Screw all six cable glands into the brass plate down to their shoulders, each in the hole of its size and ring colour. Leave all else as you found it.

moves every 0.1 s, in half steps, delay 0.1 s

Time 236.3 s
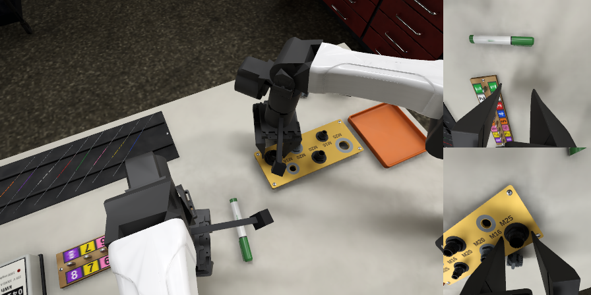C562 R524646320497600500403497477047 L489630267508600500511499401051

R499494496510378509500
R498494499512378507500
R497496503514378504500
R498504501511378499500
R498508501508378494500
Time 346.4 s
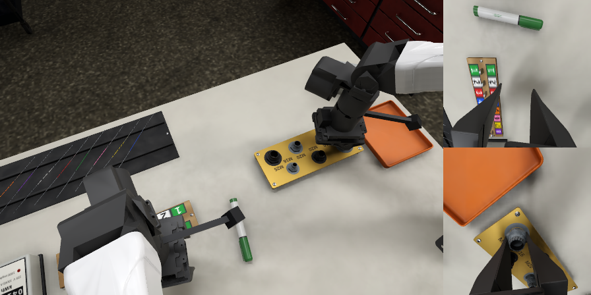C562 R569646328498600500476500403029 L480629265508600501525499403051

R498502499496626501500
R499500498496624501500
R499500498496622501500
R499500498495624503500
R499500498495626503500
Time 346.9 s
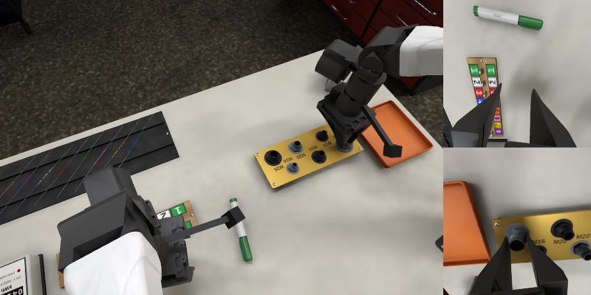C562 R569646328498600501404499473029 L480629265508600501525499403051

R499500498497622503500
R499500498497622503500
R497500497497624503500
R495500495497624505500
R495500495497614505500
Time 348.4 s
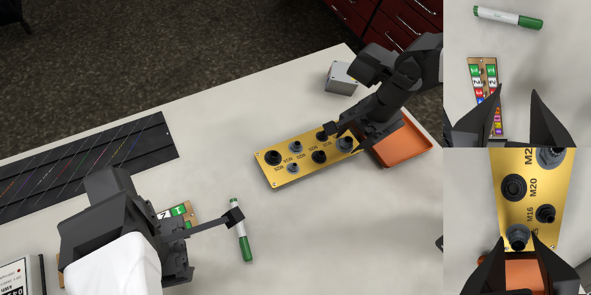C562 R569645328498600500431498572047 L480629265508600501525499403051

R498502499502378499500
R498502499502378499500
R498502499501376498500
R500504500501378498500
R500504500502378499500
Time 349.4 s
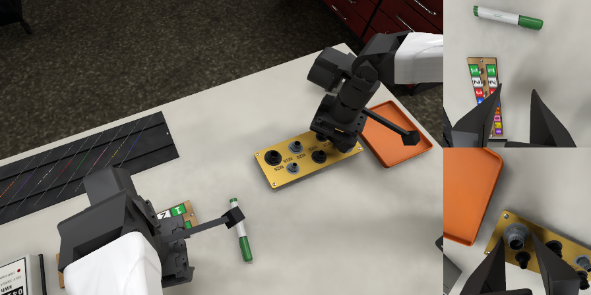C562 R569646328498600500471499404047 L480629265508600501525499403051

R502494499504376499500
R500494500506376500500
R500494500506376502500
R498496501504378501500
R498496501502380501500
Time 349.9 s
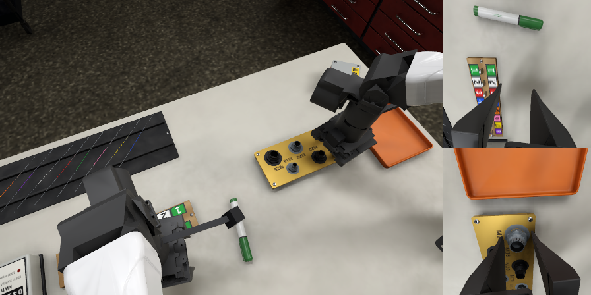C562 R569646328498600501569502428047 L480629265508600501525499403051

R500498500502388501500
R501498498501426502500
R501498498501468502500
hold
hold
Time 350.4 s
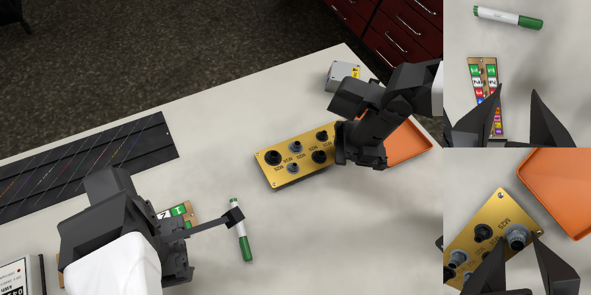C562 R569646328498600500599502483047 L480629265508600501525499403051

R500498500499500502460
R498498499500500500460
R498496499500500500464
R499498502500508500500
R498500501500546500500
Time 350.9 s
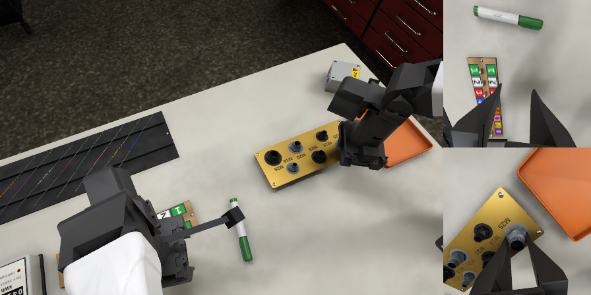C562 R569646327499600500599501483029 L480629265508600501525499403051

R499502502500590500500
R501502504498618499500
R503504505498626499500
R499504502498626499500
R498504499496624499500
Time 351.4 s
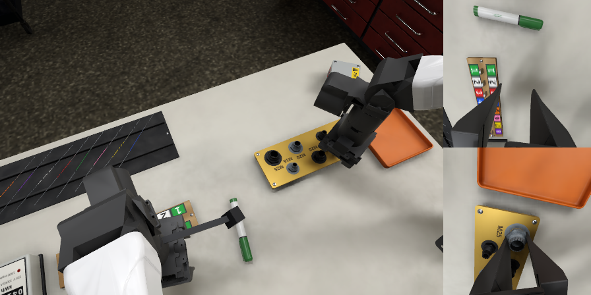C562 R569646328498600500556501417029 L480629265508600501525499403051

R498504499496624499500
R500502500496626499500
R498502499496626499500
R498502499496624501500
R498500499498622501500
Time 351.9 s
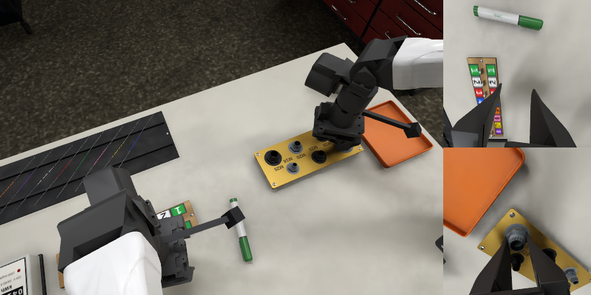C562 R569646328498600500456499410029 L480629265508600501525499403051

R498498499498624501500
R499498498497626503500
R499498498497624503500
R499498498497622503500
R499498498495624503500
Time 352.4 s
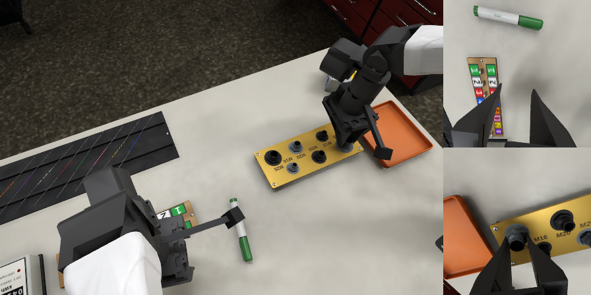C562 R569646328498600501400498494029 L480629265508600501525499403051

R499498498497622503500
R499500498497624503500
R497500497497622503500
R495500495497612503500
R499500498497574503500
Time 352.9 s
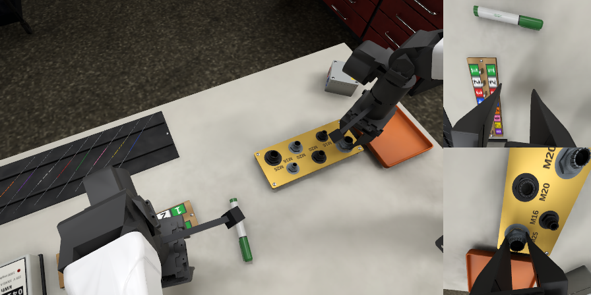C562 R569646328498600501444499583029 L480629265508600501525499403051

R500498500499534502518
hold
hold
hold
R501498498500492500500
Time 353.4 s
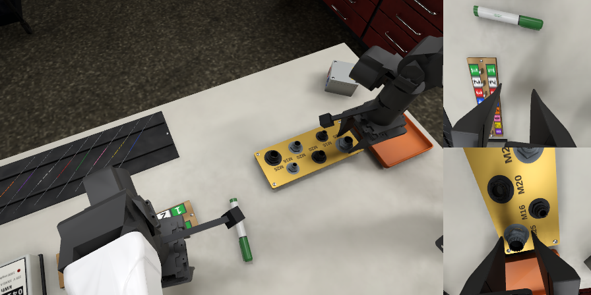C562 R569646328498600500465499594047 L480629265508600501525499403051

R500498500500454500500
R498496499502410501500
R493498502501384502500
R494500498502378501500
R498502499502378501500
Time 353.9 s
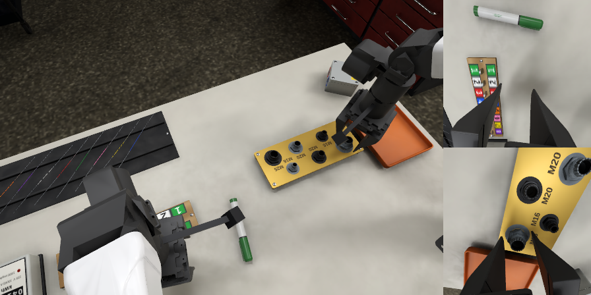C562 R569646327498600500412498548047 L480629265508600501525499403051

R500502500502378499500
R499504502501378498500
R498504499501376498500
R498502499502376499500
R498502501502376499500
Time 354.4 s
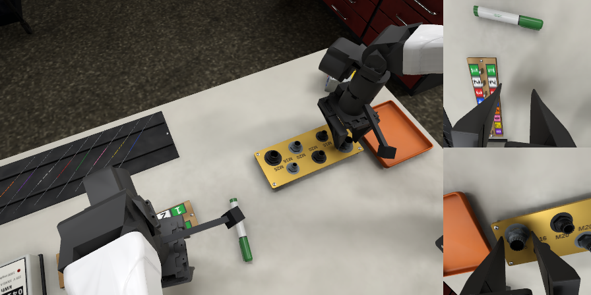C562 R569646327498600500415498448047 L480629265508600501525499403051

R498500501504378499500
R499500502504378501500
R499500502504378499500
R502498501504376499500
R500494500504378499500
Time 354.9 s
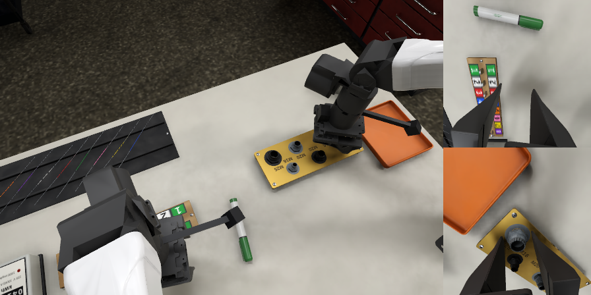C562 R569647328499600500492500400047 L480629265508600501525499403051

R500492500504378501500
R499494502504378501500
R500496500504376501500
R500498500504378501500
R500498500503386503500
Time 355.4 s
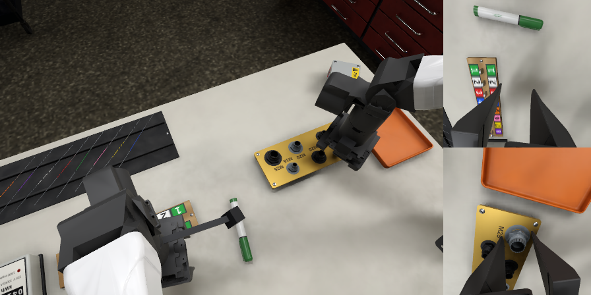C562 R569646328498600500588501453047 L480629265508600501525499403051

R500496500501426502500
R500496500
hold
hold
R500498500500500500460
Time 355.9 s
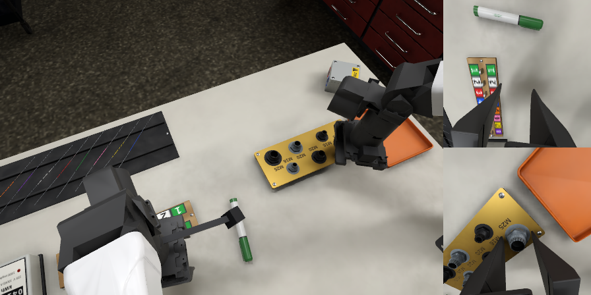C562 R569646328498600500599502483047 L480629265508600501525499403051

R501498498500500500460
R500498500500500500462
R499498502502508501500
R498500499500546500500
R499504502501590498500
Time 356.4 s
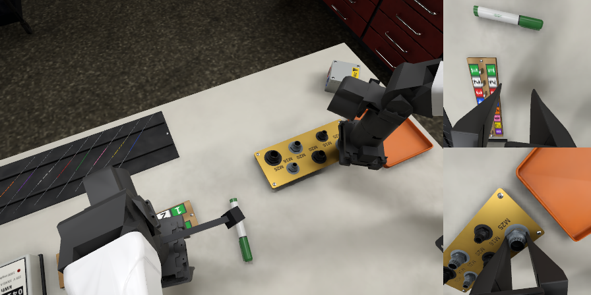C562 R569646328498600500596502473029 L480629265508600501525499403051

R501504502498618499500
R503504505498626499500
R499504502498624499500
R498504499496626499500
R498504499496626499500
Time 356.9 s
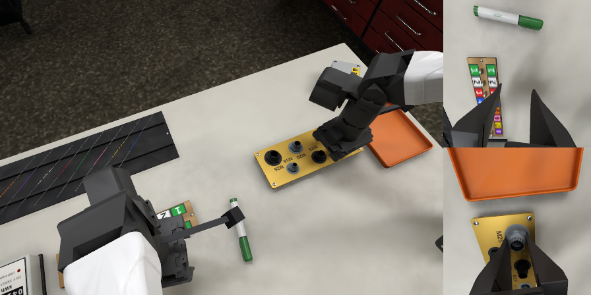C562 R569646328498600500528500404029 L480629265508600501525499403051

R498504499496626499500
R498504499496626499500
R498502499498624501500
R498500499498624501500
R498500499497624503500
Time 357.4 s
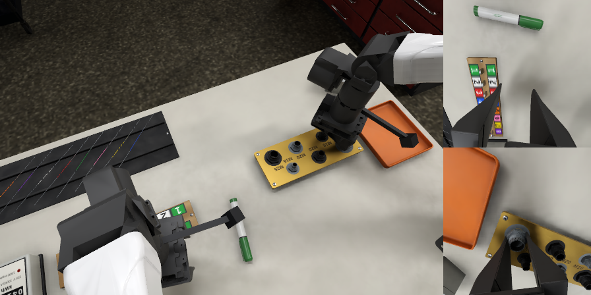C562 R569646328498600501430499429029 L480629265508600501525499403051

R498500499497622503500
R500500500497624503500
R500500500495624503500
R500500500497626503500
R498500499497624503500
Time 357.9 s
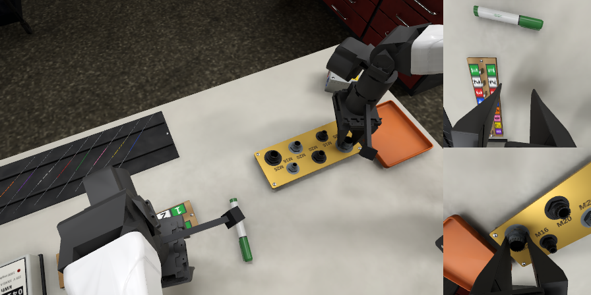C562 R569646328498600501403498525029 L480629265508600501525499403051

R498500499497622503500
R497500497497620503500
R497500495497614503500
R498500499498574501500
R502500501500530500518
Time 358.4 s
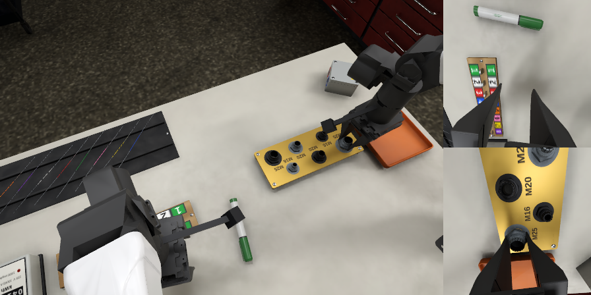C562 R569646328498600500462499593029 L480629265508600501525499403051

hold
R500500500
hold
R500498500501494502500
R499496502502456501500
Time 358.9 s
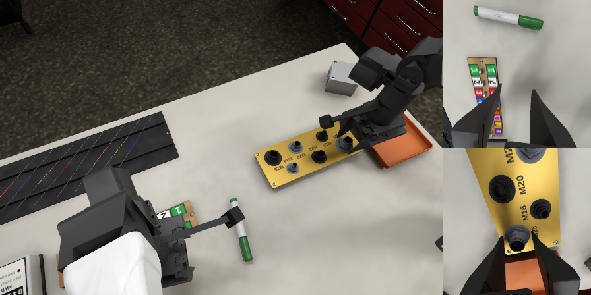C562 R569646328498600500463499593047 L480629265508600501525499403051

R499496502502412501500
R495498503502384501500
R496500501502378501500
R498502499500376500500
R498502499501378498500
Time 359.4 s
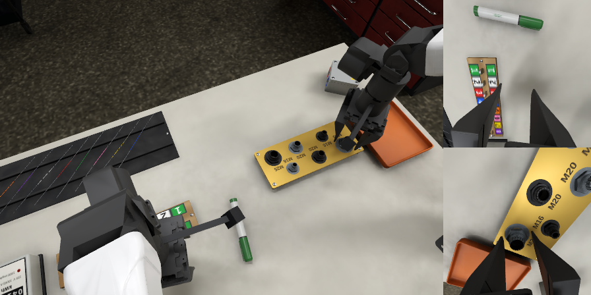C562 R569646328498600500404498529047 L480629265508600501525499403051

R498504499502376499500
R498504499502376501500
R500504500502376499500
R498502501502378499500
R498500501502378499500
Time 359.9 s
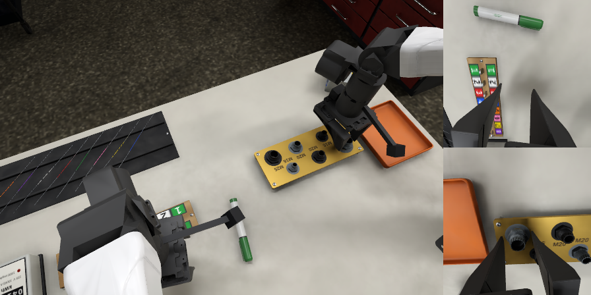C562 R569646327498600500427499431047 L480629265508600501525499403051

R498498501504378499500
R498500501504378499500
R501500498504378499500
R502496499504378499500
R502492501504378499500
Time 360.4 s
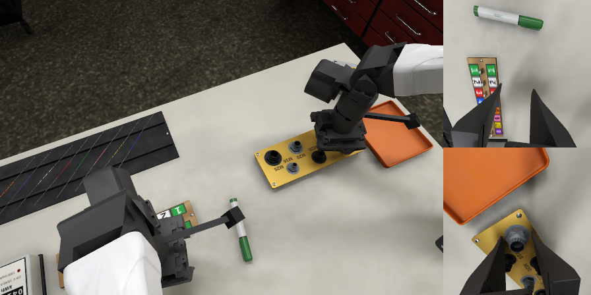C562 R569647327498600500523500403047 L480629265508600501525499403051

R499494502504376499500
R499496502504376501500
R499496502504378501500
R500496500501386502500
R499498498501424502500
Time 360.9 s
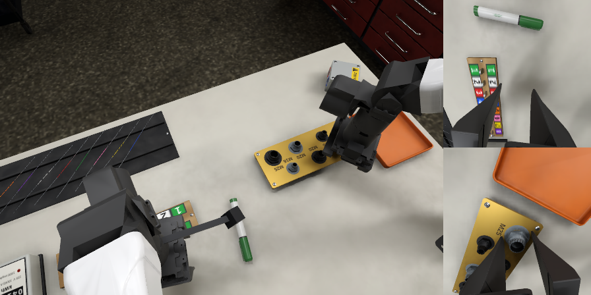C562 R569646328498600500595501469047 L480629265508600501525499403051

R501498498501466502500
hold
hold
R500498500500500500460
R499498502500500500460
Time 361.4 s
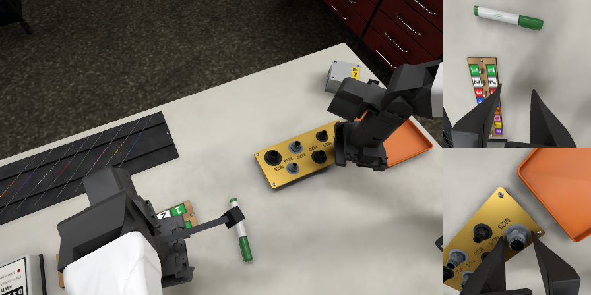C562 R569647328498600500599502484040 L480629265508600501525499403051

R499498502500500500460
R499498502502508501500
R499500502500546500500
R499502502501590498500
R503504505499618498500
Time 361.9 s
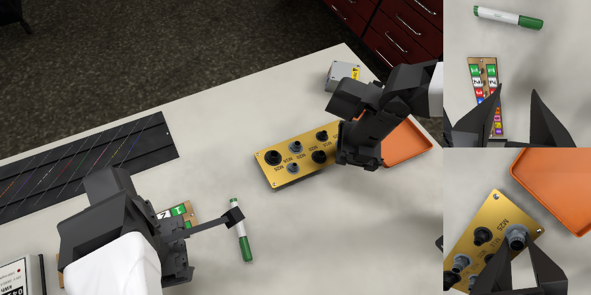C562 R569647327498600500590502457029 L480629265508600501525499403051

R504504507498628499500
R501504502498626499500
R502504501496626499500
R502504501496628499500
R500504500496626499500
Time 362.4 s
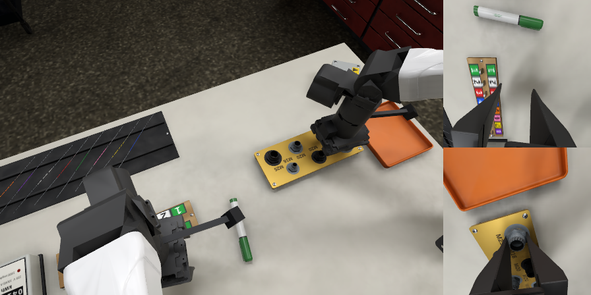C562 R569647328498600500518500402029 L480629265508600501525499403051

R500504500496626499500
R500502500496624499500
R500500500496626501500
R501498498496624501500
R501498498496624501500
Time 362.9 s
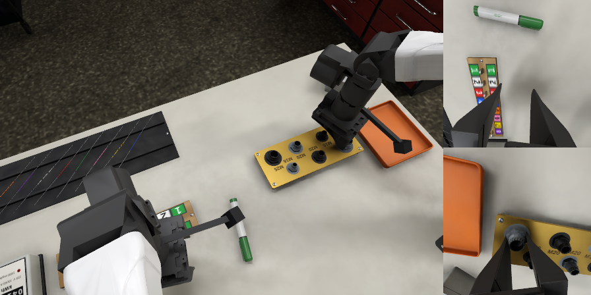C562 R569647328498600501417499444029 L480629265508600501525499403051

R502498499495626503500
R501498498497624503500
R501498498495622503500
R501498498495622503500
R499498496497622503500
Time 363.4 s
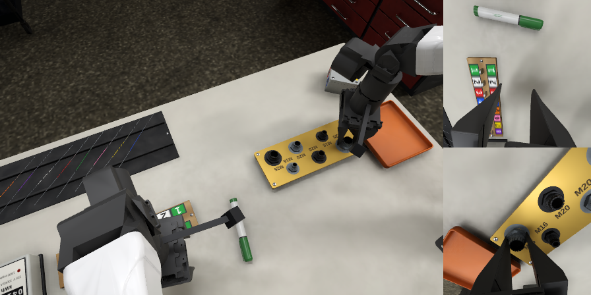C562 R569647328498600501411498545029 L480629265508600501525499403051

R497498495497622503500
R496500493497614503500
R499500498497574503500
R500500500499534502518
hold
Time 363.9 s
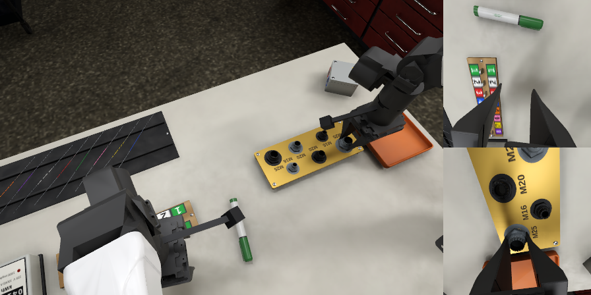C562 R569647328498600500465499594040 L480629265508600501525499403051

hold
hold
R500498500499492502500
R500498500501454502500
R498496499502410501500
R495496503502384501500
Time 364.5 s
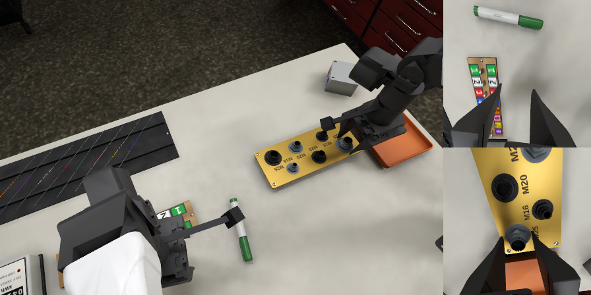C562 R570647327498600500448498585047 L480629265508600501525499403051

R494498500502376501500
R498502499502376501500
R498504499501378498500
R498504499501378498500
R498502499502378499500
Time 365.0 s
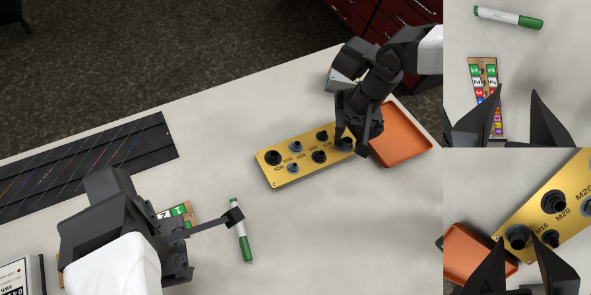C562 R569646327498600500400498497047 L480629265508600501525499403051

R500502500502378499500
R498502501502376499500
R498502501502376499500
R499500502504376499500
R499500502504376499500
